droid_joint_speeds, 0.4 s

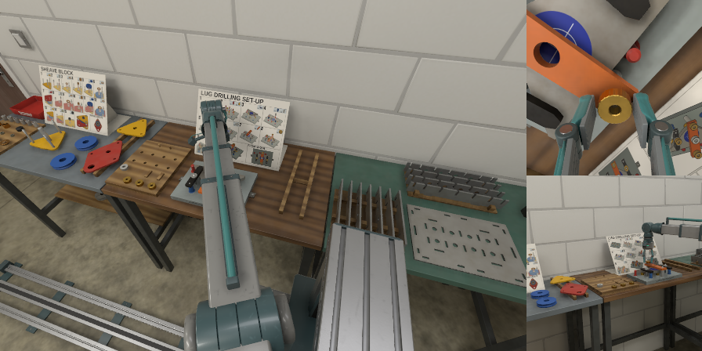R joints 61 94 101 102 0 -94 -101, 371 -579 103, 1 0 -100, 64 -76 0, 36. Torso joints 674. Base. Camera -21 93 786, 20 -67 -72, -96 -29 0

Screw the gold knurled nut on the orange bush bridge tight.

[0.00, 0.00, 0.001, 0.001, 0.00, -0.01, -2.00, 0.62, 0.000, 0.000, 0.000, 0.000]
